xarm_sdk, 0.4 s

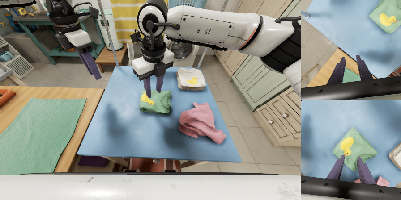R 441 -14 905, 5 -3 -100, 53 -84 5, 42. L 501 240 955, 0 -1 -100, -69 -73 0, 36. Base. Head 0 52. Camera 145 0 1227, 61 0 -79, 0 -100 0
right.set_servo_cartesian([440.9, -13.8, 904.9, 177.0, -1.6, 32.4])
right.set_gripper_position(276)
left.set_servo_cartesian([500.6, 240.3, 954.9, 179.8, -0.4, -43.5])
left.set_gripper_position(239)
base.move(0.0, 0.0, 0.0)
head.move(0.1, 52.1)

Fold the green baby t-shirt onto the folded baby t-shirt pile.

right.set_servo_cartesian([451.3, 7.6, 893.7, 175.1, -1.0, 18.1])
left.set_servo_cartesian([493.9, 248.0, 955.7, 180.0, 0.2, -46.9])
base.move(0.1, 0.0, 0.0)
